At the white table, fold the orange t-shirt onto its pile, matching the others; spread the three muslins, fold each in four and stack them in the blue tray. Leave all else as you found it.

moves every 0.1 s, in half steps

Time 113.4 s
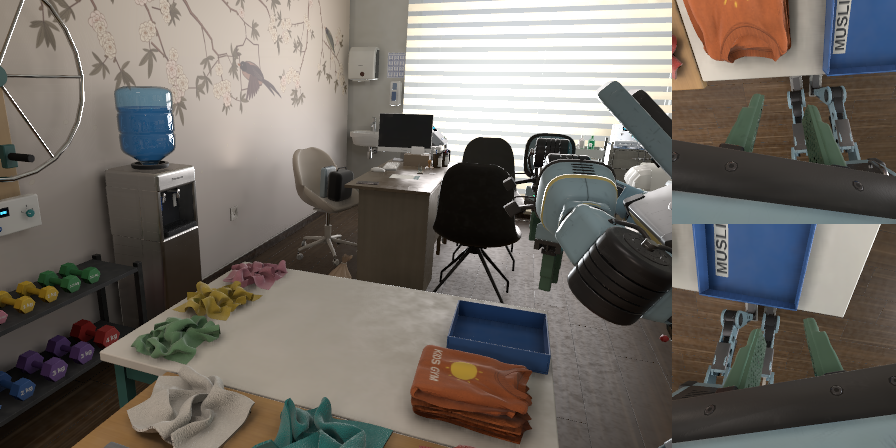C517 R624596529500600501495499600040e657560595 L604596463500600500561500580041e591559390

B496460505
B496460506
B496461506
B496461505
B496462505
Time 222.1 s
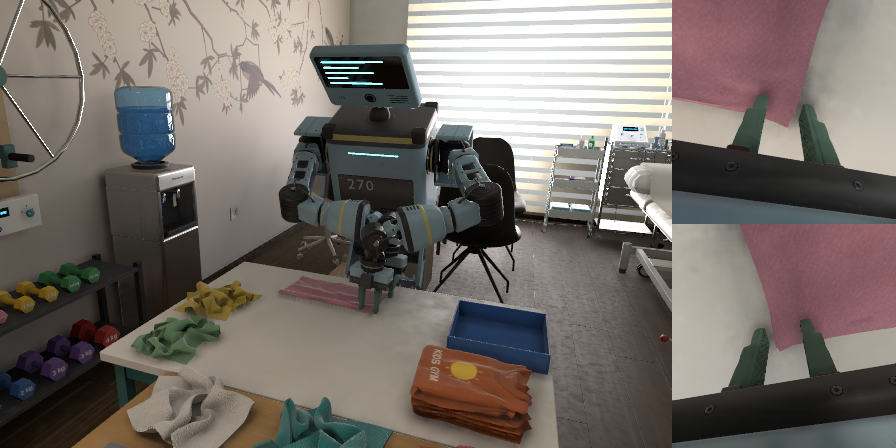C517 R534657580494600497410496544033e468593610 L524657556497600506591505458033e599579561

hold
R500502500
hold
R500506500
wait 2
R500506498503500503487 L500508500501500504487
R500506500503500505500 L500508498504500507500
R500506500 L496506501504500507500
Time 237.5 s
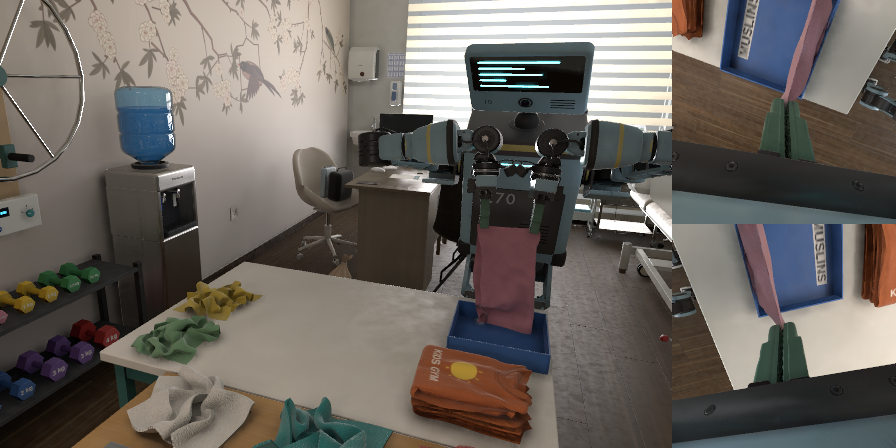C517 R592592538500598481472482406002e526547586 L621592529488598485527518594002e703536521

R485542458506504499500 L486542454503504497500
R485540456504502499500 L486540454505504497500
R487540458504502499500 L486540454506502499500e488524495
R487540458506502499500 L486540454506502499500e489518497
R487538456505502497500e513530486 L487540456505502497500e484524496
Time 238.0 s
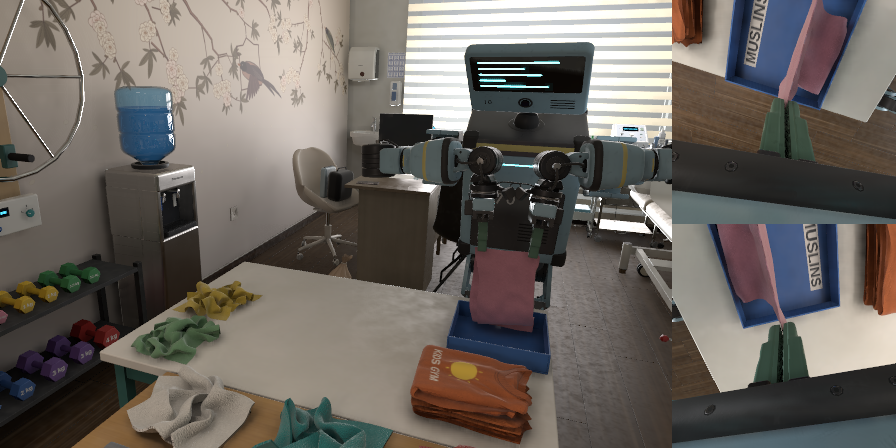C517 R588602526501599486469487406002e529554583 L617602517490599490530512594003e701544519

R485538456503502497500 L487538456503502497500
R485540458504502499500 L487540456504502499500
R488536460502502500500 L485536458502502500500
R489536464502502500500 L488536460
R487534466500502500500 L488534462500502500500
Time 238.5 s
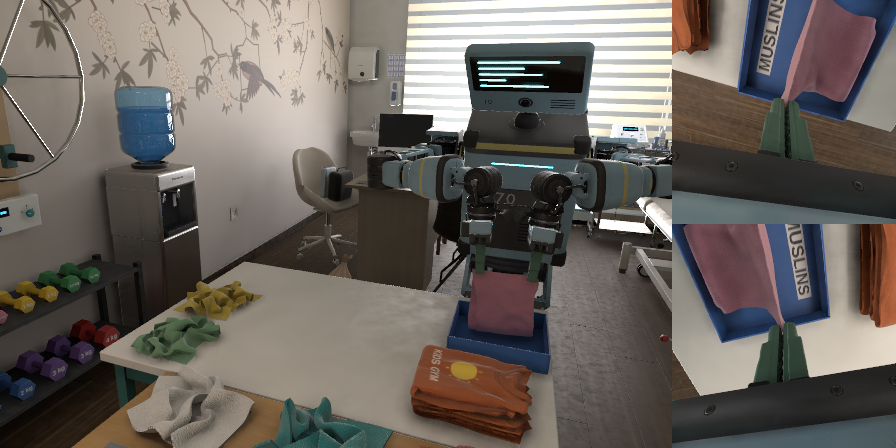C517 R584613516502599489467491406002e533561579 L614613505491599493532509594003e696551519

R489532466498502500500 L487532464
R490532468498502500500 L490530468498502500500
R491530471500502500500 L490528469
R492528475500502500500 L491528471
R492524477 L492526475500502500500
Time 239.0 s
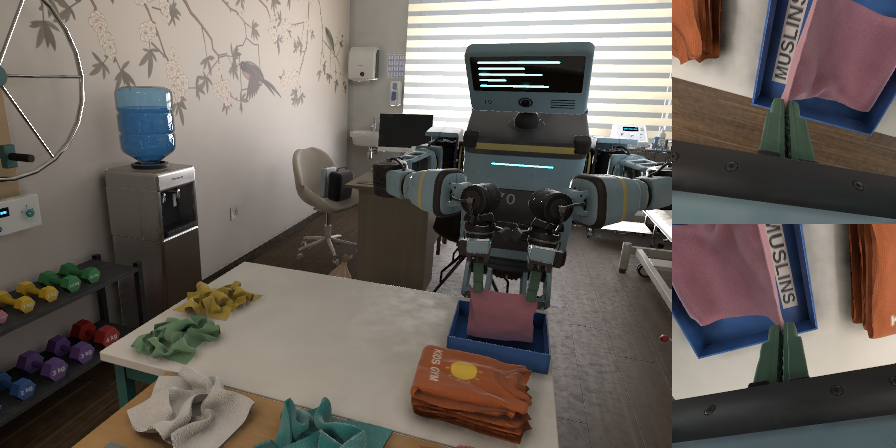C517 R582621508502599489466490406002e536566577 L611621497491599493534510594003e691557519

R493522479500502500500 L492520477
R494520483 L493518481e486504501
R495512489 L495510489
L499502496
hold
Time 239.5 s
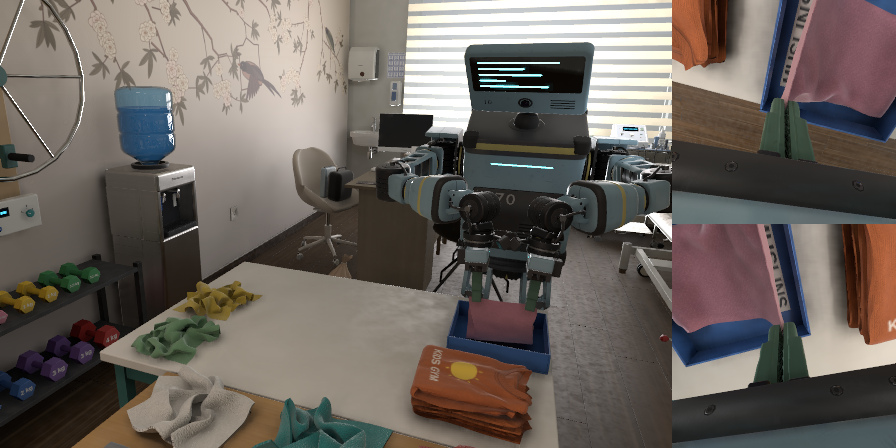C517 R580624505502599489465490407002e539568575 L610624494490599493534510593003e688558519

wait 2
R500500500
hold
R499500496 L499500496
R495500489 L495500489
R491502480 L491502480
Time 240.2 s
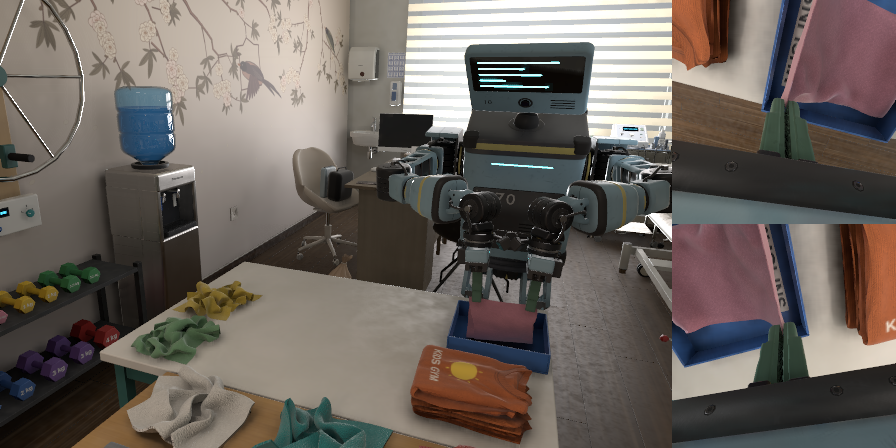C517 R580624504502599489465490407002e539568575 L610624493490599493534510593003e688559519

R489502474 L487502474
R489502472 L487500474
R489500474 L489500474
R490502476 L490502476
R491502480 L491502480
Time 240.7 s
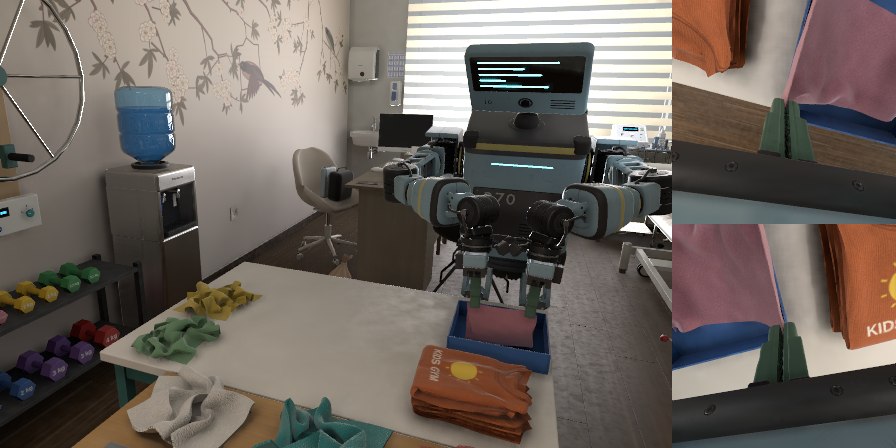C517 R577624496502599489465490407002e544568572 L607625486490599493534510593003e682561520

R495500487 L493500487
L499500494
R500500498
L500500500
hold
hold
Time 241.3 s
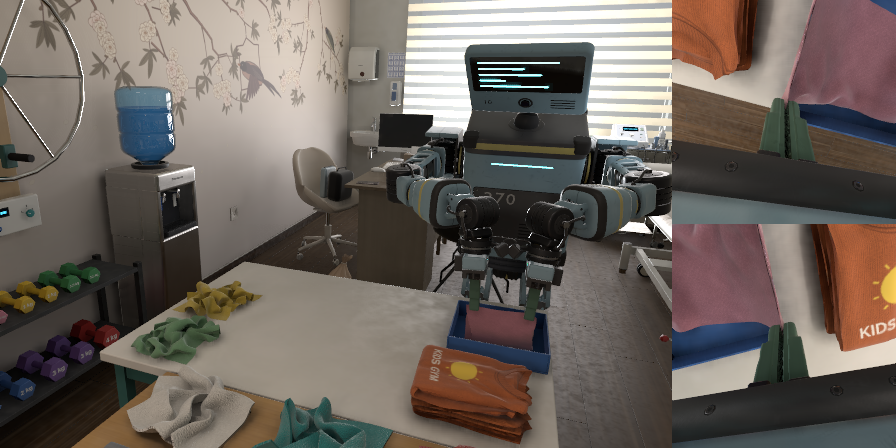C517 R576625495502599489465490407002e546568571 L606625484490599493534510593003e680561521

R494496485 L494496485
R491494471e526488487 L491494471
R494492475 L492492475
R497490488 L497490486
R504484507 L505484505
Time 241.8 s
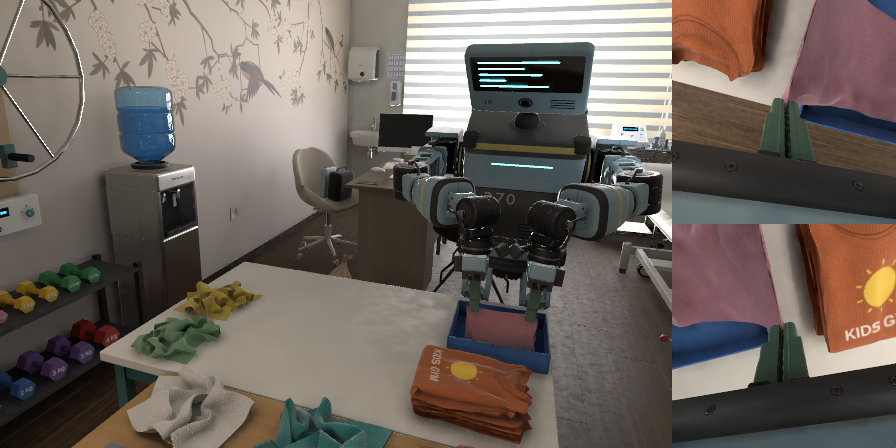C517 R575623490502599489465490407002e550566569 L604623479490599493534510593003e675561522

R510478522 L510478522
R514480532 L516480531
R517488535 L517488535e539482490
R516496537498500500500 L518496537500500500500
R516500539 L518502539498500500500
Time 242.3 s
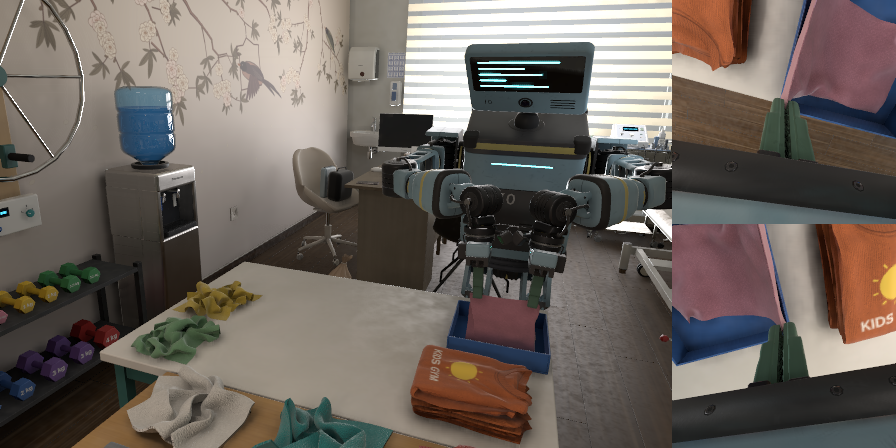C517 R579619499501599487465489407002e543565573 L609619488490599492534511593003e685557520

R516504539 L518504539
R518504537500500500500 L516504537498500500500
R515506535498500500500 L515506533
R513508534498500500500e481498513 L515508533
R512512530 L514512530498500500500
